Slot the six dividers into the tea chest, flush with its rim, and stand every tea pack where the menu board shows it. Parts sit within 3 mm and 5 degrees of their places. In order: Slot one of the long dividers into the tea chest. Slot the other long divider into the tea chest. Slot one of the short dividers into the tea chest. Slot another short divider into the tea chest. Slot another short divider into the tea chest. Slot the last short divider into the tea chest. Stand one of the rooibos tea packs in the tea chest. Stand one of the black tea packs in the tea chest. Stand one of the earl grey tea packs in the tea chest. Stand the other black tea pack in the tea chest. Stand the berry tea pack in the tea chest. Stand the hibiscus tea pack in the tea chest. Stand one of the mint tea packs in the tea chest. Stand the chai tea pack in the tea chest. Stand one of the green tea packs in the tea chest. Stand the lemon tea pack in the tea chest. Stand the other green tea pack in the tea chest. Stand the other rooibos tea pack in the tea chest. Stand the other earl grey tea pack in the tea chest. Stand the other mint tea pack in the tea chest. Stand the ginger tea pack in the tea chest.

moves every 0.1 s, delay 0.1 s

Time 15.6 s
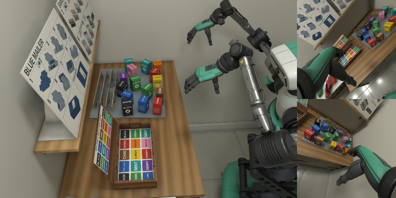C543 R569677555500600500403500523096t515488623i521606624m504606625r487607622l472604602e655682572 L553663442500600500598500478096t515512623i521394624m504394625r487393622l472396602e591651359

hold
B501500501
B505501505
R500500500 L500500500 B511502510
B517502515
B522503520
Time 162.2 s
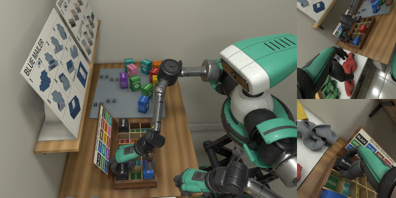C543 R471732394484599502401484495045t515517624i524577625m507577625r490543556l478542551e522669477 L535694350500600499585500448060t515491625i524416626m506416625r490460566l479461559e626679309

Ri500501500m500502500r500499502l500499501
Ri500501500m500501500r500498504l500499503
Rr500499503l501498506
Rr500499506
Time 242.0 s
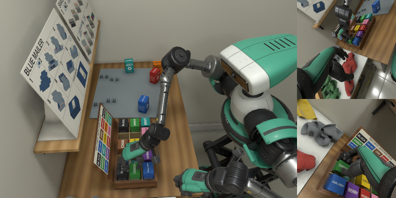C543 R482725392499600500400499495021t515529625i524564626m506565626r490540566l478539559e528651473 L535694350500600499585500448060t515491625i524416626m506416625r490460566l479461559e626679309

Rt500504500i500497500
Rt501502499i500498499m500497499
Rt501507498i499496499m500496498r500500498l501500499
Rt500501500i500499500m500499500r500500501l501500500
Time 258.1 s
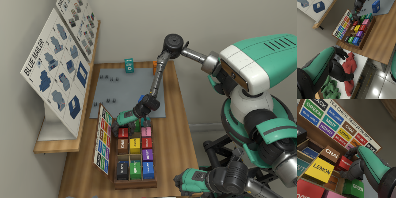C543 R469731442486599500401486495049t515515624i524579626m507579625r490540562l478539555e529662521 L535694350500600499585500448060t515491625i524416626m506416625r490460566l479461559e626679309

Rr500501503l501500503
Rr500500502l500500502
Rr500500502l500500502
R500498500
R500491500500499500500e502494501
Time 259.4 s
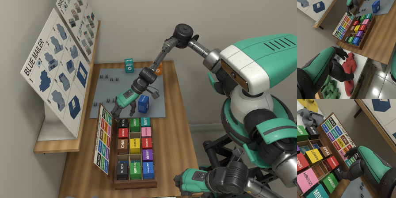C543 R473708453484599498421486440055t515512624i524582626m507582625r490541566l478539559e545658540 L535694350500600500585500448060t515491625i524416626m506416625r490460566l479461559e626679309

R516484525503470502500
R516487526502470502500
R515490527502469502500
R513493529501469503500
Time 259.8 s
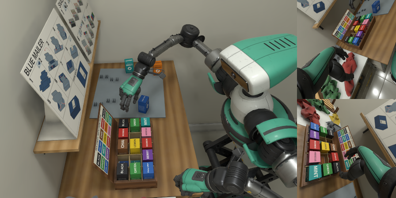C543 R479702463482598494455486412055t515512624i524582626m507582625r490541566l478539559e554665550 L535694350500600500585500448060t515491625i524416626m506416625r490460566l479461559e626679309

R512495530501469503500e512509509
R510497530501469502500
R508498530501469502500
R508503531501469502500
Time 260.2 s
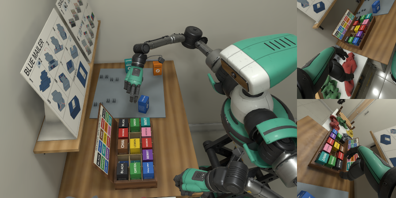C543 R484700476482597486499486401055t515512624i524582626m507582625r490541566l478539559e557669553 L535694350500600499585500448060t515491625i524416626m506416625r490460566l479461559e626679309

R507505532500469502500
R507508532500469502500
R508511531499469502500
R509515530499469502500e492501495
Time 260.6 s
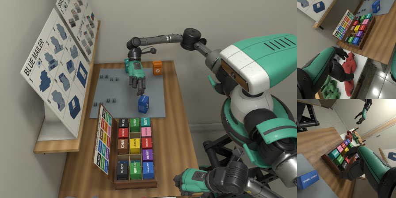C543 R487703489486596478543486411055t515512624i524582626m507582625r490541566l478539559e555671552 L535694350500600499585500448060t515491625i524416626m506416625r490460566l479461559e626679309

R509519529499469501500e490500493
R509524527499469501500
R509530525499470501500
R507533520499472501500
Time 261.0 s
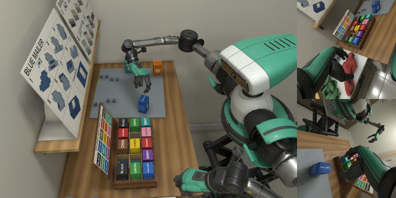C543 R491712500494595470577485439055t515512624i524582626m507582625r490541566l478539559e551672549 L535694350500600499585500448060t515491625i524416626m506416625r490460566l479461559e626679309

R505535514500474500500
R503530508500480500500
R501522503500487500500
R501512501500493500500
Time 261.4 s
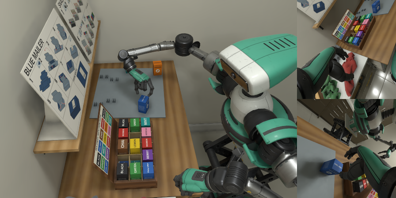C543 R493724504503595468592485464055t515512624i524582626m507582625r490541566l478539559e546676545 L535694350500600499585500448060t515491625i524416626m506416625r490460566l479461559e626679309

hold
hold
hold
R500506500
R499513499e500501499
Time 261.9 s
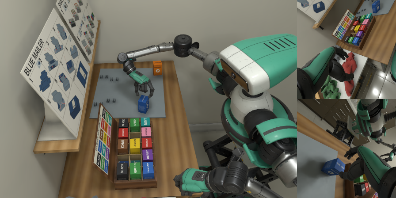C543 R493725504504595468593485466055t515512624i524582626m507582625r490541566l478539559e545676545 L535694350500600499585500448060t515491625i524416626m506416625r490460566l479461559e626679309

R499517500500501500500e497501498
R500516500t500503500i500497500m500497500
R501513500t500504500i500498500m500498500
R501508500t500509499i500496499m500496499r500500498l501500498
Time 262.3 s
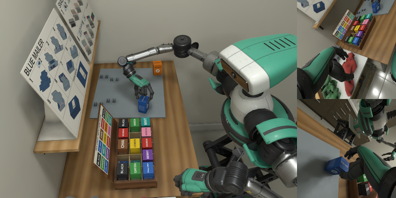C543 R493732504504595468593485465052t515513624i524580626m507581625r490541566l478539559e545677544 L535694350500600499585500448060t515491625i524416626m506416625r490460566l479461559e626679309

Rt500501500i500499500m500499500r500499500l501500500
Rm500499500r500500501
R500500500t500501500i500498500m500498500r500500501l500500501
Rt500504500i500495500m500495500
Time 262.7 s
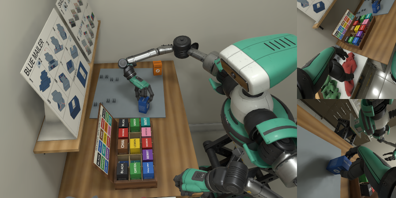C543 R493734504504595468593485466047t515516624i524579625m507579625r490540566l479539559e545678544 L535694350500600499585500448060t515491625i524416626m506416625r490460566l479461559e626679309

Ri500495500m500495500
Rt500501500i500495500m499500500
Rt500502500i500499500m500499500
Rt500507499i499498499m500497499r500500498l500500499
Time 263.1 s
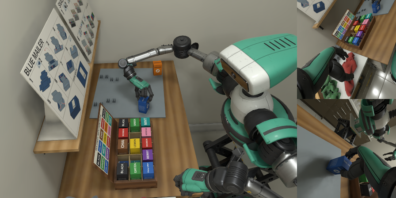C543 R493734504504595468593485466042t515518624i524574625m506576625r490540566l479539559e545678544 L535694350500600499585500448060t515491625i524416626m506416625r490460566l479461559e626679309

Rt501511498i499497499m500495499r500500497l500500497
Rr500500497l501500497
Ri500495500m500495499r500500497
Rr500500497l501501498
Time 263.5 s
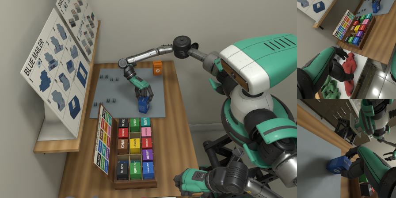C543 R493734504504595468593485466040t515520624i523575625m506575625r490540563l479539557e545678544 L535694350500600499585500448060t515491625i524416626m506416625r490460566l479461559e626679309

Rr500500497l500500498
R500498500r500500497l500500498
R500492499500501500500r500501497l500500498
R499483497500504500500
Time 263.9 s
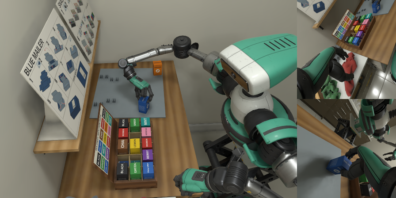C543 R493733504504595468593485465040t515520624i524574626m506575625r490540559l479540554e545677544 L535694350500600499585500448060t515491625i524416626m506416625r490460566l479461559e626679309

R496474491500511500500t500510499r500501498l500501498
R493467483500519500500
R491464475500525500500
R490465470500529500500r499501499l500501499e512491509
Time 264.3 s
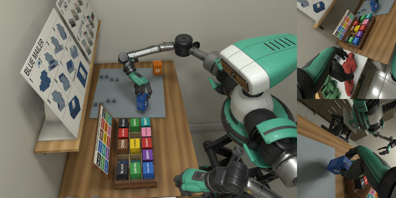C543 R490722498497595468584485447040t515520624i524574626m506575625r490541557l479541552e548675547 L535694350500600499585500448060t515491625i524416626m506416625r490460566l479461559e626679309

R489469467500530500500e512490508
R488474466499531501500
R489478466499531501500
R490481466499531501500
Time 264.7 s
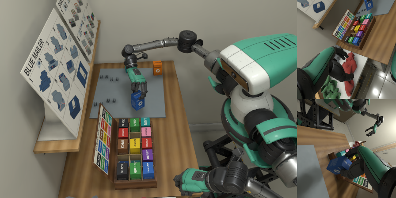C543 R484710484483595473552486416040t515520624i524574626m506575625r490542556l478542551e553672550 L535694350500600499585500448060t515491625i524416626m506416625r490460566l479461559e626678309

R491483464499531501500
R492486464499531501500
R493488464500531501500e502488499 Le500500501
R494489463500531501500e497484495
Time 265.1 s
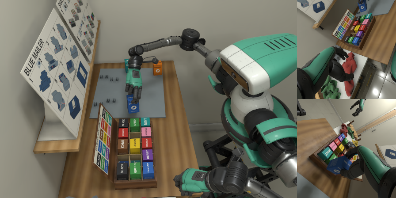C543 R480703470472595484510486401040t515520624i524574626m506575625r490542556l478542551e554668551 L535694350500600499585500448060t515491625i524416626m506416625r490460566l479461559e626678309

R496491462499531501500e493482491
R498493461499531501500e489477486
R500494461500531501500
R501496460500530501500
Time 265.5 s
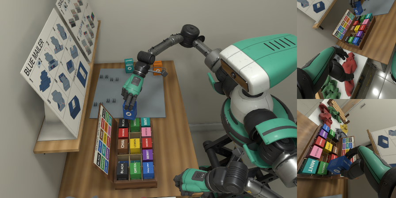C543 R478699454467594498465486407040t515520624i524574626m506575625r490542556l478542551e550659545 L535694350500600499585500448060t515491625i524416626m506416625r490460566l479461559e627678309

R502499459500531502500
R501500459500531502500
R500501458500531502500e473470441
R498504457500531501500e475473431
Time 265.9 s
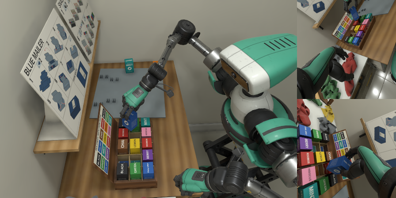C543 R479698438468594512428485432040t515520624i524574626m506575625r490542556l478542551e539646525 L535694350500600499585500448060t515491625i524416626m506416625r490460566l479461559e627678309

R494507455501531501500
R490511454501531501500
R486514457500529501500
R484517462500525501500
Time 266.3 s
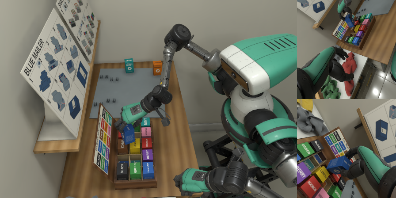C543 R476702419476594526406484470040t515520624i524574626m506575625r490542556l478542551e530643493 L535694350500600499585500448060t515491625i524416626m506416625r490460566l479461559e626678309

R486517474500519501500
R491516485500512501500
R495509494500506501500
R498503499
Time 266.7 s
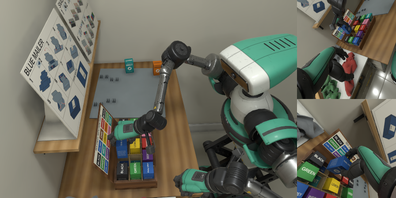C543 R471709409482593531402483494040t515520624i524574626m506575625r490542556l478542551e528649476 L535694350500600499585500448060t515491625i524416626m506416625r490460566l479461559e626678309

hold
Rt502510498r500501499
R501500500
R501504500499500499500e501498500
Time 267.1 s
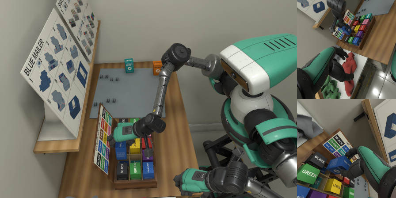C543 R470709409482593531402482495040t516520624i524574626m506575625r490542556l478542551e528649476 L535694350500600499585500448060t515491625i524416626m506416625r490460566l479461559e627678309

R501510500498500498500
R500516499
R500521500
R500518500
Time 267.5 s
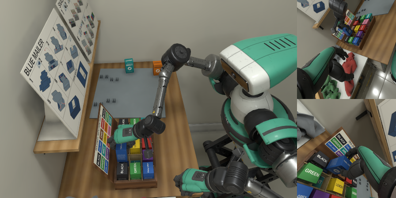C543 R471714409483594529401484495040t516520624i524574626m506575625r490543556l478542551e527651476 L535694350500600499585500448060t515491625i524416626m506416625r490460566l479461559e627678309

R501513500t500509498
R500509500
R500508500
R500509500
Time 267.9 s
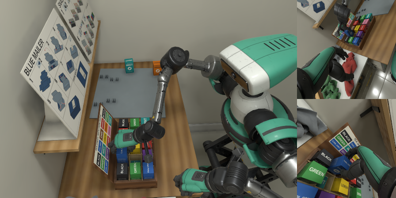C543 R471720409483594529401484495040t516520624i524574626m506575625r490543556l478542551e526654475 L535694350500600499585500448060t515491625i524416626m506416625r490460566l479461559e627678309

R500512501
R500517501
R500520500
R500519500e495516499
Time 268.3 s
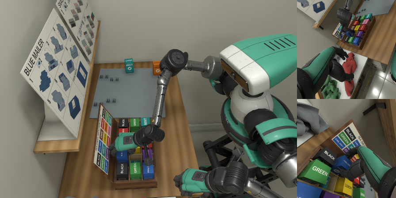C543 R471726409483594529401484495040t516520624i524574626m506575625r490543556l478542551e525657475 L535694350500600499585500448060t515491625i524416626m506416625r490460566l479461559e627678309

R500515500t499507499i500496499m500497499e496513500
R500508501t500502500i500499500m500499500e497509501
Rt500499500i500501500m500501500e499503501
Rt501499500i500502500m500501500
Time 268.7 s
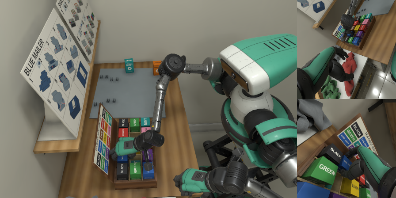C543 R470732409483594529401484495041t515519624i524575626m507575625r490543556l478542551e524661475 L535694350500600499585500448060t515491625i524416626m506416625r490460566l479461559e627678309

R501500500t501498500i500502500m500502500
Rt500498500i500503500m500502500
Rt500497500m500503500
Rt500498500m500502500
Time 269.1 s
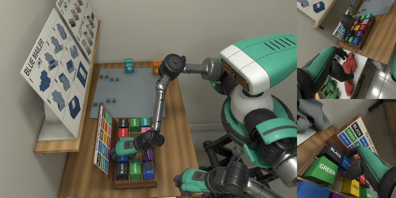C543 R471732409483594529401484495048t516516624i524578626m507579625r490543556l478542551e524661475 L535694350500600499585500448060t515491625i524416626m506416625r490460566l479461559e627678309

Ri500502500m500501500r500499502l500499501
Rt500499500i500501500r500498506l500499503
Rr500500505l501497504
Rt499500500r500499503l501499505
Rr500500502
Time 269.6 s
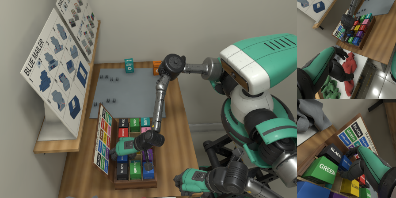C543 R471732409483594529401484495049t516515624i524579626m507579625r490542561l478539555e524661475 L535694350500600499585500448060t515491625i524416626m506416625r490460566l479461559e627678309

R500498500r500500502l500500503
R500492501r500500502
R500484503r500500502l500500502
R500478510r500500502
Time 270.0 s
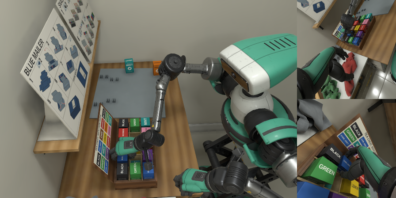C543 R471729409483594529401484495049t515515624i524579626m507579625r490541563l478539558e524659476 L535694350500600499585500448060t515491625i524416626m506416625r490460566l479461559e627678309

R500477519t500497500i500502500m500502500
R500478534t500492500i500508500m500508500r500499501e502483534
R500480547r500499501e504482546
R500483556e507484552
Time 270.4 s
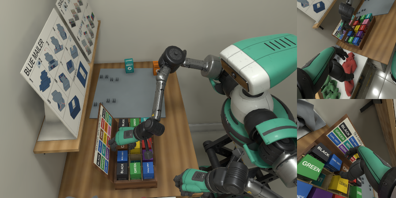C543 R471720420483594529401484495059t515510624i524584626m507584625r490541565l478539559e525653490 L535694350500600500585500448060t515491625i524416626m506416625r490460566l479461559e627678309

R501487559e510490556
R500491560500500499500t500499500e514494557
R500494561499500498500e518498556
R499495561498499498500e523502558
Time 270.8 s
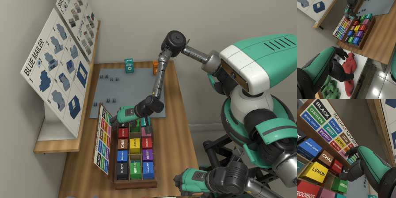C543 R471715445484594529401484495065t515507624i524587626m507587625r490540566l478539559e531650515 L535694350500600500585500448060t515491625i524416626m506416625r490460566l479461559e626678309

R499496561498499498500e527507557
R499499561498499498500e530512554
R499501561497498498500e534518552
R498502561496498498500e536523547
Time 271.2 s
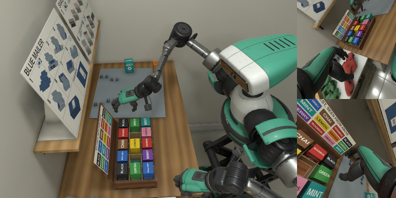C543 R471714471486596525401487494065t515507624i524587626m507587625r490540566l478539559e544655538 L535694350500600500585500448060t515491625i524416626m506416625r490460566l479461559e627678309

R498505561496498497500e537532543
R497505561496498497500
R497505562496498498500
R497503562496498498500
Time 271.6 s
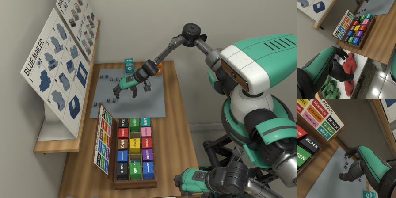C543 R470717497489598518401491491065t515507624i524587626m507587625r490540566l478539559e561668555 L535694350500600500585500448060t515491625i524416626m506416625r490460566l479461559e627678309

R498503561496498497500
R498503561496498497500
R498502561496497497500
R498501561496497497500
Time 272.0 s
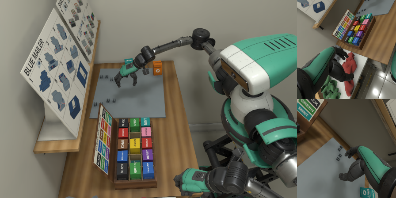C543 R469718523493599511401494488065t515507624i524587626m507587625r490540566l478539559e574677560 L535694350500600500585500448060t515491625i524416626m506416625r490460566l479461559e627678309

R498502561497498497500
R497502561497498498500
R497501561497498498500
R497502561497498498500
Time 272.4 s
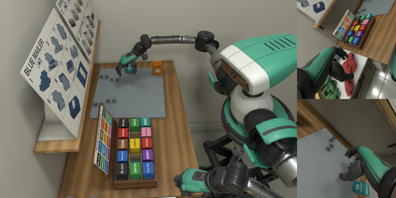C543 R469719550497600505401498485065t515507624i524587626m507587625r490540566l478539559e577679561 L535694350500600499585500448060t515491625i524416626m506416625r490460566l479461559e627678309

R497502561498498498500
R497503561498498498500
R497504560e476488493
R497505555e472488489 Le499503501
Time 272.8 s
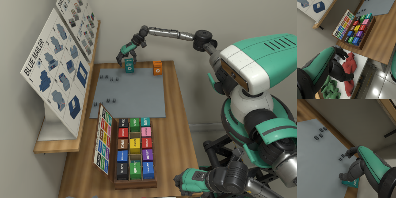C543 R468720575500600500402500482065t515507624i524587626m507587625r490540566l478539559e570676559 L535694350500600499585500448060t515491625i524416626m506416625r490460566l479461559e627678309

R497507548501500500500
R497509534
R498509520
R499505510
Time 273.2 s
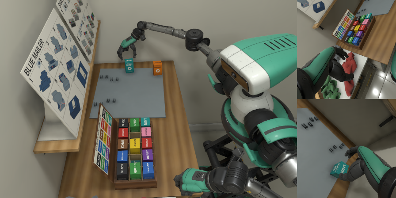C543 R467724593501600500402501481065t515507624i524587626m507587625r490540566l478539559e558674554 L535694350500600499585500448060t515491625i524416626m506416625r490460566l479461559e626679309

hold
hold
hold
R502502501500501500500
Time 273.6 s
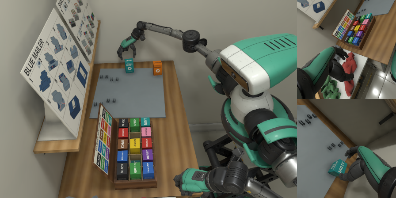C543 R466724594501600501402501482065t515507624i524587626m507587625r490540566l478539559e557674553 L535694350500600499585500448060t515491625i524416626m506416625r490460566l479461559e626679309

R504505501
R504511501
R502516500t500503500i500498500m500497500
R500517500t500504500i499499500m500499500
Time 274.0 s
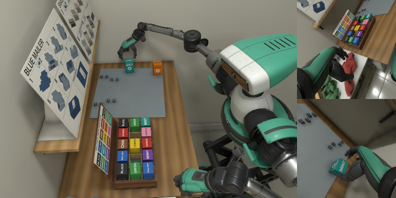C543 R468728595501600501402501482065t515507624i524587626m507587625r490540566l478539559e559676554 L535694350500600499585500448060t515491625i524416626m506416625r490460566l479461559e626679309

R500514500t501508500i499497500m500497500r500500498l501500499
R500508500t500501500i500501500m500499500r500500501l501500500
Rt500504500i500498500m500497500r500501500
Rt500498500m500499500r500500501
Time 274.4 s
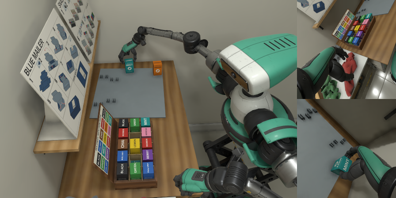C543 R468733595501600501402501482058t515512624i524586626m507585625r490540566l479539559e559677554 L535694350500600499585500448060t515491625i524416626m506416625r490460566l479461559e626679309

Rt500502500m500497500
Rt500504500i500496500m500495500
Ri500496500m500495500
Rt500499500i500495500m500495500
Rt500499500i500495500m500500499
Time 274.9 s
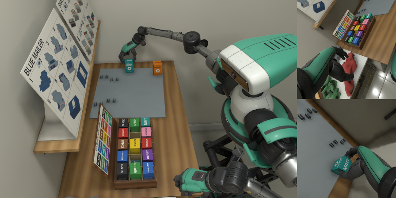C543 R468733595501600501402501482052t515514624i523581626m507580626r490540566l479539559e559677554 L535694350500600499585500448060t515491625i524416626m506416625r490460566l479461559e626679309

Rt500502500i500500499m500499500
Rt500508500i500500499m500498500r500500499l500500499
Rt501513499i500498500m500495499r500500497l500500497
Ri500496500
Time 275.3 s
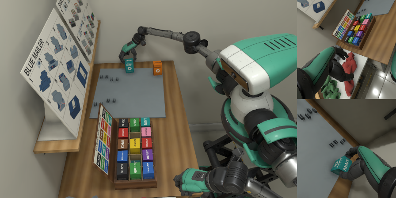C543 R468733595501600501402501482051t515514625i524580625m507580626r490540565l479539559e559677554 L535694350500600499585500448060t515491625i524416626m506416625r490460566l479461559e626679309

Ri500494500m500493499r500500497l501500497
Rt500510499r500500497
Rl501501498
Rr500500497l500500498
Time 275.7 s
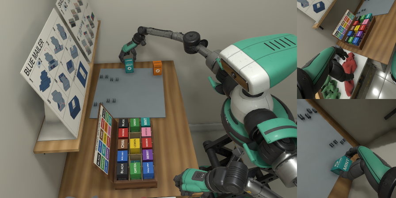C543 R468733595501600501402501482049t515515624i524579625m507579626r490540561l479540555e559677554 L535694350500600499585500448060t515491625i524416626m506416625r490460566l479461559e626679309

R500498500
R500492499i499496500r500501497l500500498
R500485496
R502480487
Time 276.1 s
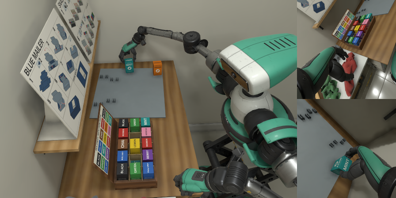C543 R467731594501600501402501483049t515515625i524579626m507579626r490540558l479540553e560676555 L535694350500600499585500448060t515491625i524416626m506416625r490460566l479461559e626679309

R504478475r500501498l500501499
R505479461499501499500
R506480450499503499500
R506483444500507500500r499502499l500501499
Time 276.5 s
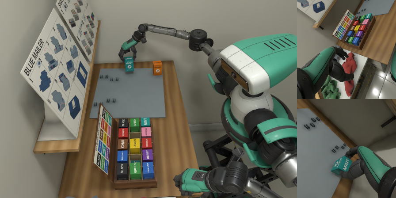C543 R469722582501600500401501484049t515515625i523579626m507579626r490542556l478541552e572676560 L535694350500600499585500448060t515491625i524416626m506416625r490460566l479461559e626679309

R506485441500511500500
R506488440499514500500
R506491440499515500500
R506493439500516500500
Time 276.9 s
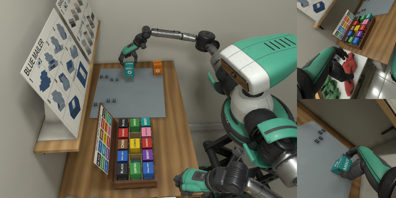C543 R471716557500600500400500501049t515515625i523579626m507579626r490543556l478542551e579680562 L535694350500600499585500448060t515491625i524416626m506416625r490460566l479461559e626679309

R506493439500517500500
R505493440499518500500
R505493440499519500500
R505493440499520499500
